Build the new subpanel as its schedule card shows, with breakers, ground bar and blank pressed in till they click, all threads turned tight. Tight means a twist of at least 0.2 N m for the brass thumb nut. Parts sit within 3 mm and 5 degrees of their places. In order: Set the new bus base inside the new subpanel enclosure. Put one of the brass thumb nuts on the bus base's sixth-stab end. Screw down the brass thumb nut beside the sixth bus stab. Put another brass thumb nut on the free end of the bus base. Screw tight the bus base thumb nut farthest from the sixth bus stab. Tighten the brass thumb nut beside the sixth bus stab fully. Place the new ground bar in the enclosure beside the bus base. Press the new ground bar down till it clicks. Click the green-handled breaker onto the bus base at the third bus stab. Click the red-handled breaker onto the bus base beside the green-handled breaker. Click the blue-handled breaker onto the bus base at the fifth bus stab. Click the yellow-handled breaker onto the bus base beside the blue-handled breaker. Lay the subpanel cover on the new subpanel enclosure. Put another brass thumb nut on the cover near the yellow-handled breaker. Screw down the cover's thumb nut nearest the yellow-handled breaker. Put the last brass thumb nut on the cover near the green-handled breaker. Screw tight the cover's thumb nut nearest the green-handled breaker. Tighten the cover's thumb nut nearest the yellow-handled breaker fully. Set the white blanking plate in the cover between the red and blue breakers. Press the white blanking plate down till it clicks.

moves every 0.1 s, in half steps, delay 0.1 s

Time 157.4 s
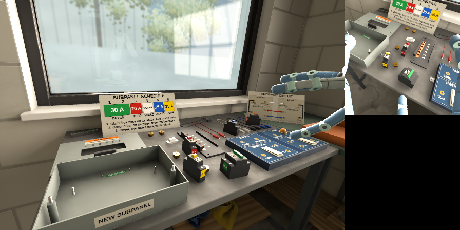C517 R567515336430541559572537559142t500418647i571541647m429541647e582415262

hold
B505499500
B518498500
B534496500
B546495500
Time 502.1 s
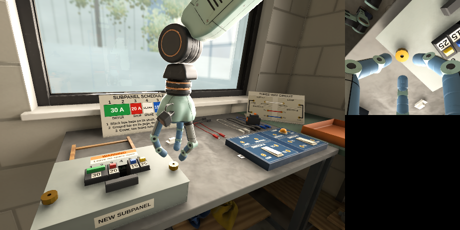C517 R504551341499600500430500572037t500473646i523513646m477514647e565441299

R500520500501500498500
R500538500
R500546500
R500542500
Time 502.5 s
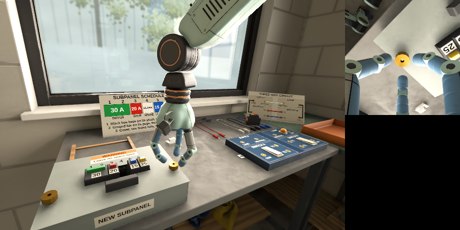C517 R505557341500600500430500572037t500473646i523513646m477514647e562441301

R500524500
R500508500
hold
Rt500505500i495497500m505497500
Rt500512500i490494500m510494500
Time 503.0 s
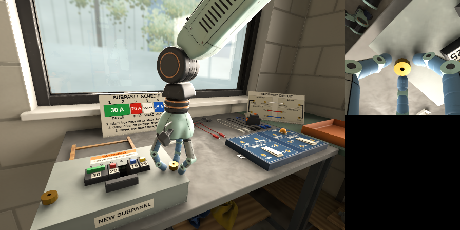C517 R505561341500600500430500572037t500473646i523513646m477514647e560443303

Rt500512500i490494500m510494500
Rt500503499i496497498m505497498
Rt500508495i488493493m511493493
Rt500516490i480488486m520488486
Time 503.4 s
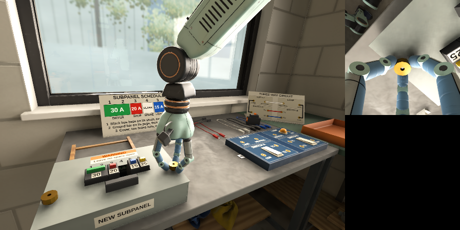C517 R505561341500600500430500572022t500481647i516510647m484510647e560442303

R500498500500502500500t500514493i482490489m516490490
R500498500500512500500i483490490
R500498500500522500500m515491491
R500498500500528500500
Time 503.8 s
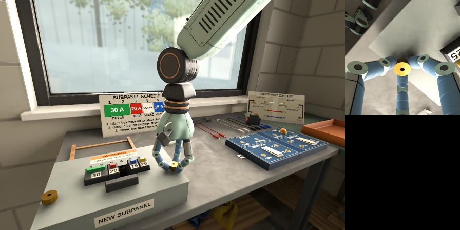C517 R505562341500600500433500574019t500482646i515509646m486508645e559443303

R500498500500528500500t500515492i480489488m517489489
R498498499500528500500t500517491i477489486m519487488
R498498499500528500500t500519490i474488483m520485486
R498498499500530500500i473489483m519485486
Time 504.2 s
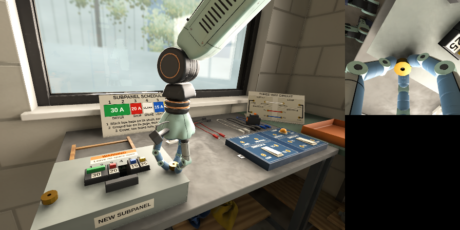C517 R505562341501600500449500586019t500482646i517507646m488510645e559443303

R497498501500528500500i472490483m517484487
R497498501502518501500i472492484
hold
Ri472493484m516481487
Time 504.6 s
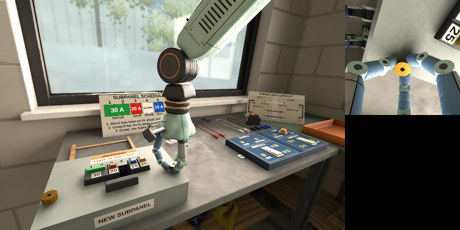C517 R505562341500600500465500594019t500482646i517505645m489511645e559443303

hold
hold
R499498502500510500500i472495484m517480485
R499498502500520500500
R499498502500524500500t501519489i472496484m516479485
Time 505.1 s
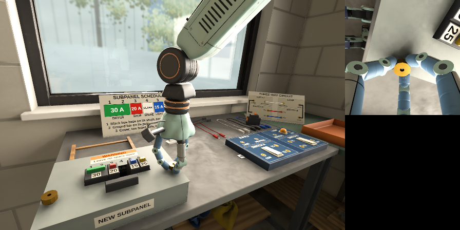C517 R505562341500600500469500595018t500482646i517504645m488511645e559443303

R500498500500524500500
R502498501500524500500t501519489i472498484m515478485
R501496503500522500500t501519490m515476485
R501496503500514500500t501519490i471500484m514475485
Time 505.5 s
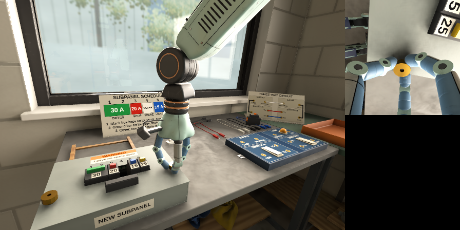C517 R504562341501600500485500599018t500482645i517503645m489512645e559443303

hold
Rt501519490i470501485m513474485
hold
Rt501519490i470502485m513472485
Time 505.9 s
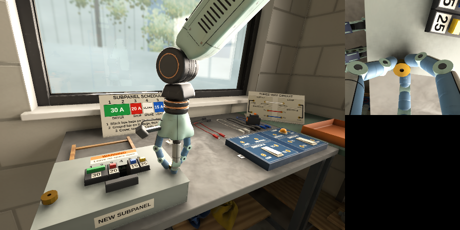C517 R504562341501600500491500600018t500482645i516503645m488512645e559443303

Rt501519490i470503484m513472484
R502498501500504500500
R502498501500512500500t501519489i469504484m513472483
R502496501500520500500t501519489
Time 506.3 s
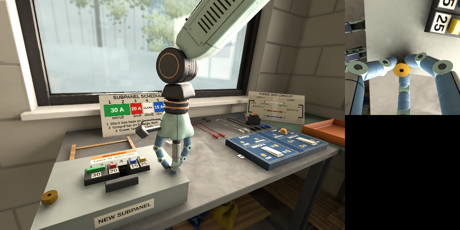C517 R504562341501600500491500600018t500482645i516503645m487511645e559443303

R502498501500524500500t501519489i469504484
R502498501500524500500t501519490i469504484
R504496502500516500500t501518490m515472483
Rt501518490
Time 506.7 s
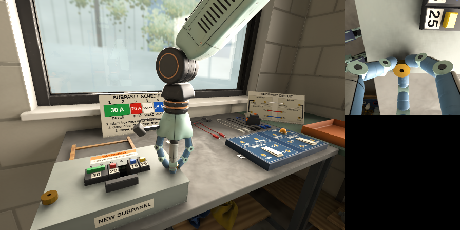C517 R504562341501600500506500600018t500483645i516504645m486510646e559443303

Rt501518490
Rt501518490
Rt501518490
Rt502518490
R502498501500500500500t501514493i476501488m515480487
R502498501500484500500t500505498i492499497m505493497
R504496502499470502500t500499500i501501500m499500500
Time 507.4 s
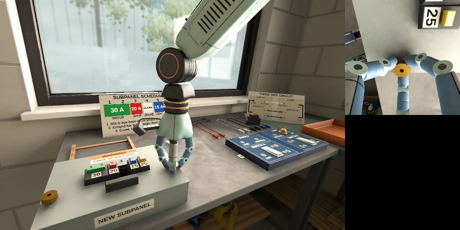C517 R504562341501600500507500600018t500483645i516504645m486510646e559443303

R502498501499476502500t500497500i503502500m497501500
Rt500496500i504503500m496502500
Rt500491500i508508500m491505500
Rt500492501i507508501m492504501
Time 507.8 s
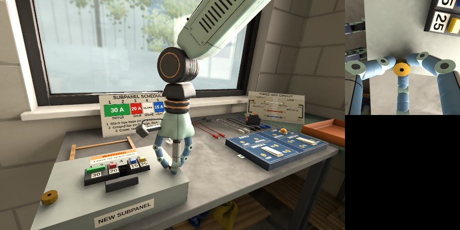C517 R504561341500600500492500600025t500479646i519505645m483511646e560443303

Rt500495501i504507501
R500496500
R500480500m499500500
R500464500
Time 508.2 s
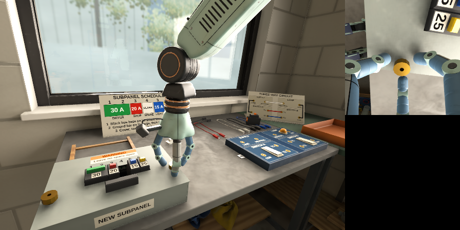C517 R505561341500600500492500600041t500471647i525514646m476515647e560442303

R502456501
R502458501
R500472500
hold
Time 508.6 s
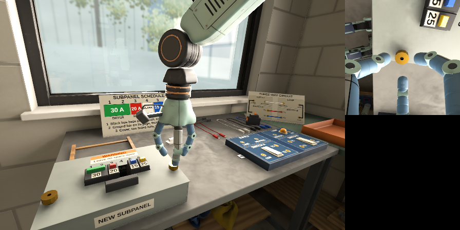C517 R505552341500600500492500600041t500471647i525514646m475515647e564441300

hold
hold
R502502521506524505500t500499500i501501500m499500500
R504504541512548512500
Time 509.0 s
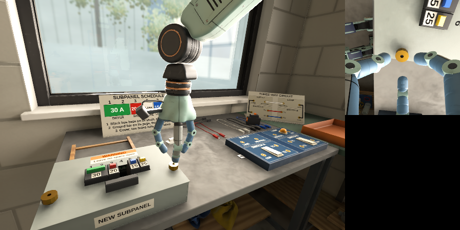C517 R505551342499600501494499600041t500471647i525514646m475515647e564441299

R507504553515562515500
R507504558513568519500
R507506558512568523500
R507506558511568525500
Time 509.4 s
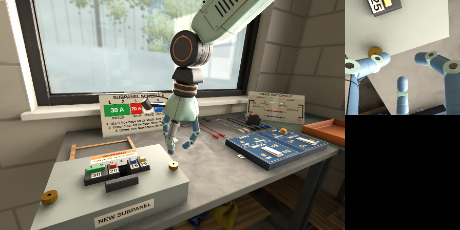C517 R506552354490599513541493591043t500470647i526515646m474515647e566440299

R505504562508570526500
R505504562505568528500
R505506562502568529500
R508506561500568529500
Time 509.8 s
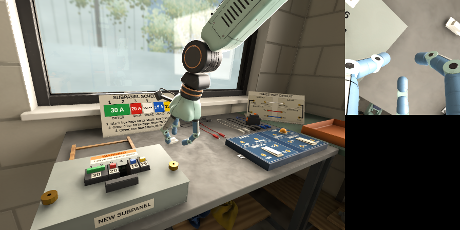C517 R507553367480595525581502559043t500470647i526515646m474515647e566440300

R507506562496568529500
R505506562493568530500
R506504564490568528500
R506504564488566527500
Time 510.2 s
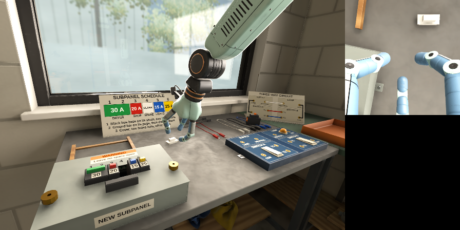C517 R508554381474591533597524510043t500470647i526515646m474515647e564442305

R506506564487566529500
R505506563485566528500
R505506563483566528500
R505510563483566528500
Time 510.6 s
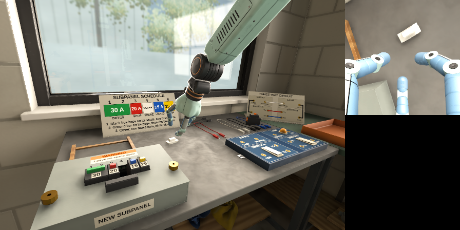C517 R509555395472589536582541461043t500470647i526515646m474515647e561445312

R504518554486554522500
R504522539490540517500
R502516521496522509500
hold
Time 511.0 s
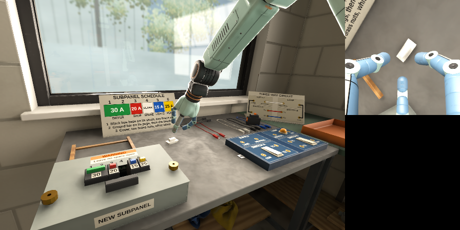C517 R510559406472588537555547430043t500470647i526515646m474515647e558449320

hold
R500498500500500500500
R500500500
R499504502
R490520509
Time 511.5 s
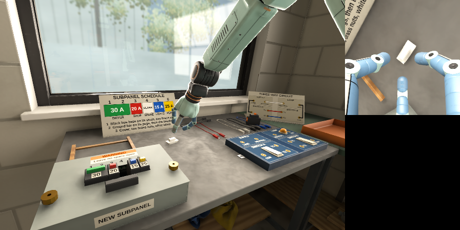C517 R510560406472588538554547430043t500470647i526515646m474515647e558450321

R479536517
R473548521
R476550520
R481544518
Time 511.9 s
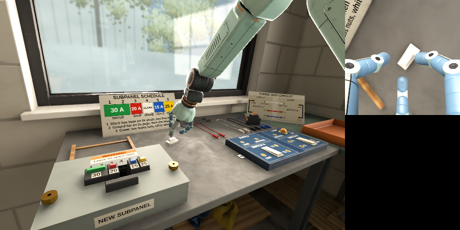C517 R507567409472589537554546430043t500470647i526515646m474515647e554454326

R487534514
R492520508
hold
hold
